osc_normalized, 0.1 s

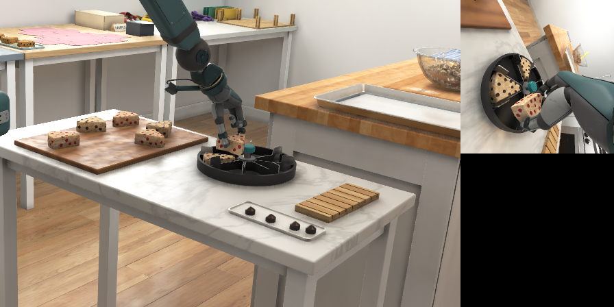R 581 -387 96, -7 -33 -94, 98 -21 0, 40, tips 15 8 125, 15 83 126, 6 43 71. Base. Camera -882 -834 534, 91 28 -30, 32 -94 8

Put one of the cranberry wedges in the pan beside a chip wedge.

[-0.001, 0.001, -0.063, 0.000, 0.000, 0.000, 0.49, 0.001, 0.013, 0.000, 0.000, -0.009, 0.000, 0.000, 0.000, -0.006, 0.000, 0.000, 0.000]
